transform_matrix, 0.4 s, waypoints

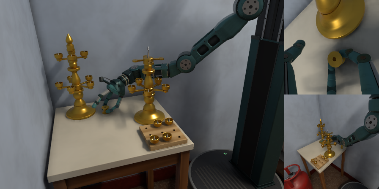R 691 -174 746, 58 18 -79, -67 -46 -59, 64, tips 0 -78 153, 25 15 153, -12 7 153. Base. Camera 782 815 1252, -25 -88 -41, -96 29 -3
matrix: 0.469 -0.665 0.581 0.691 -0.870 -0.460 0.177 -0.174 0.150 -0.588 -0.795 0.746; gripper: 0.064; thumb: 0.000 -0.078 0.153; index: 0.025 0.015 0.153; middle: -0.012 0.007 0.153
base: 0.000 0.000 0.000

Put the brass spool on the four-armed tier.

matrix: 0.469 -0.665 0.581 0.691 -0.870 -0.460 0.177 -0.174 0.150 -0.588 -0.795 0.747; gripper: 0.046; index: 0.014 0.008 0.151; middle: -0.002 0.001 0.151
